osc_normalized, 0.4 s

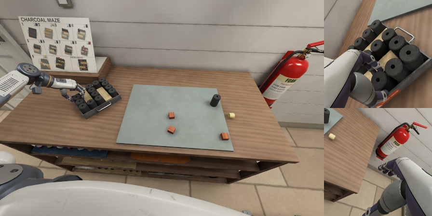R 360 -516 262, 0 0 -100, 100 0 0, 96, tips 15 -12 123, 21 106 124, 4 106 125, -13 107 122, -28 104 102. L 505 584 68, 0 -1 -100, -70 71 -1, 38, tips 15 -18 124, 24 -71 126, 6 -70 125, -11 -43 56, -22 -42 51. Base. Head 12 52. Camera 124 16 602, 60 13 -79, 21 -98 0

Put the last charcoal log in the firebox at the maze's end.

[0.000, 0.000, 0.000, 0.000, 0.000, 0.000, -1.00, 0.000, 0.000, 0.000, 0.000, 0.000, 0.000, 0.000, 0.000, 0.000, 0.000, 0.000, 0.000, 0.000, 0.000, 0.000, 0.027, -0.122, 0.232, 0.000, 0.000, 0.000, -0.39, 0.000, 0.066, 0.001, 0.000, -0.098, 0.001, 0.000, -0.101, 0.001, 0.005, 0.019, 0.034, 0.003, 0.014, 0.036, 0.000, 0.000, 0.000, 0.000, 0.000]
